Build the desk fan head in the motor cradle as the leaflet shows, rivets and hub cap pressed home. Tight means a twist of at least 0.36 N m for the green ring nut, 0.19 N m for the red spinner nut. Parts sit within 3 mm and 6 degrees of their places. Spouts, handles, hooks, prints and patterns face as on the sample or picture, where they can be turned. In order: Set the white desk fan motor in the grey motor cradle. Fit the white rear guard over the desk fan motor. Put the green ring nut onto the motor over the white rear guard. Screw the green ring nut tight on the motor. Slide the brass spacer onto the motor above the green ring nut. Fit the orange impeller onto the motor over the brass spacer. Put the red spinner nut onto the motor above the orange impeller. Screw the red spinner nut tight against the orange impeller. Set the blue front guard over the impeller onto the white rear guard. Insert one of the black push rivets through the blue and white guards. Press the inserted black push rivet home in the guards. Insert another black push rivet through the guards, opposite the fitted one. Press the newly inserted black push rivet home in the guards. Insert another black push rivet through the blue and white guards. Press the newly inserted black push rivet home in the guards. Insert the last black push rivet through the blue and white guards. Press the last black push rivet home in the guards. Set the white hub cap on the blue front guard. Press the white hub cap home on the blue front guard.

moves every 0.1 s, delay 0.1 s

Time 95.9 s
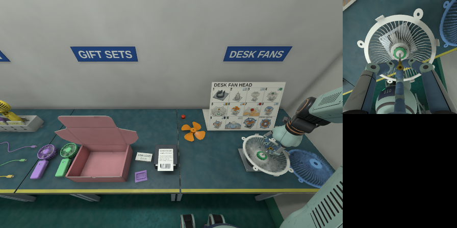C548 R620633322501600500555500416011t500487646i512506646m488507646e576514271

R500506500
R500504500
hold
hold
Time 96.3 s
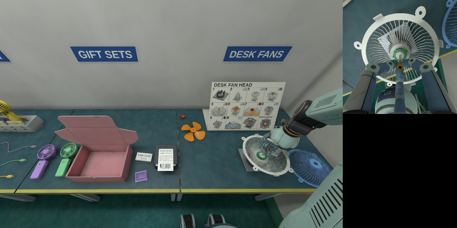C548 R620636322501600500555500416011t500487646i512506646m488507646e577515272

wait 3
R500503500t500512494i485494492m515490490
R500508500
R500513500
R500517500
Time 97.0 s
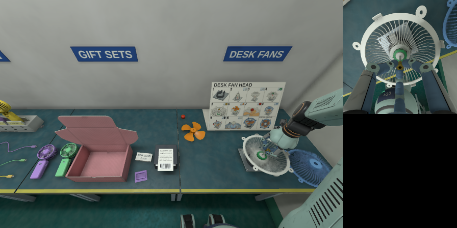C548 R620637322501600500555500416011t500487646i512507646m488506646e577516273

R500519500
R500517500
R500512500
R500507500
